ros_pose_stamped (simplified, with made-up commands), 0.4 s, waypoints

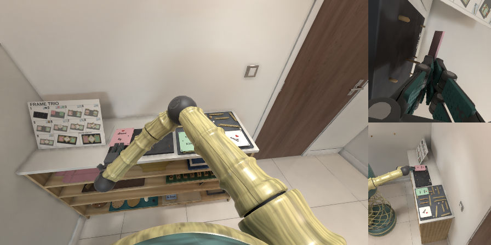R 722 285 83, 99 -4 -10, 10 0 100, 2. Base. Head -9 40. Camera 134 -12 723, 75 -11 -65, -15 -99 0
pose: {position: {x: 0.7216, y: 0.2853, z: 0.0828}, orientation: {x: 0.535, y: 0.513, z: 0.464, w: 0.485}}
gripper: {position: 0.0021}
base: {forward: 0.0000, left: 0.0000, turn_left: 0.000}
head: {pan: -0.149, tilt: 0.705}

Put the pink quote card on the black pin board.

pose: {position: {x: 0.7231, y: 0.2946, z: 0.0696}, orientation: {x: 0.533, y: 0.515, z: 0.466, w: 0.483}}
gripper: {position: 0.0000}
head: {pan: -0.147, tilt: 0.704}
